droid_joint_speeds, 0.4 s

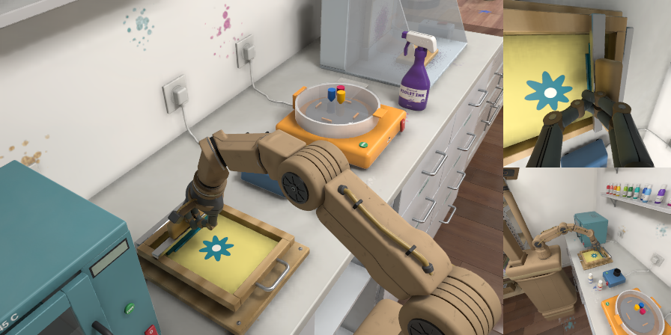R joints 6 58 57 -8 51 -27, 556 -34 85, 38 3 -93, 92 8 38, 0, tips 0 1 119, 10 0 119, -10 0 122. Torso joints 530. Camera -7 379 744, 55 -57 -61, -75 -66 -6

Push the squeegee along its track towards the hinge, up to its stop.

[0.05, -0.63, 1.01, 0.20, -0.44, 0.00, 0.33, 0.000, -0.119, 0.016, 0.000, 0.105, 0.012, 0.000, 0.118, 0.017, 0.000]
